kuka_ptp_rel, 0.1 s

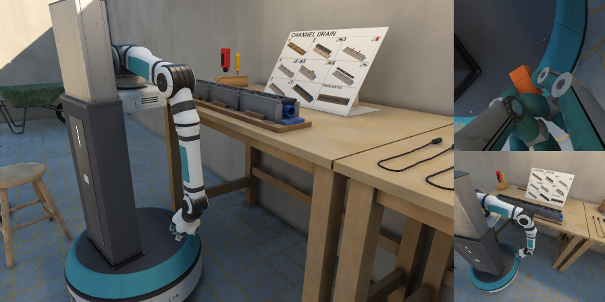R joints 92 92 83 8 41 2, 72 -285 387, 11 57 -81, -15 -80 -58, 18, tips 0 29 98, 16 -5 150, 5 -10 115, -6 -9 116, -16 -5 150. Torso joints 575. Base. Camera -493 -1157 1100, 65 68 -34, 72 -69 -1

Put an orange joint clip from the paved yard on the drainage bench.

PTP_REL {A1 0.08, A2 -0.07, A3 0.02, A4 -0.08, A5 0.05, A6 0.00}
GRIP(18.1)
SET_torso({t1 10.1})
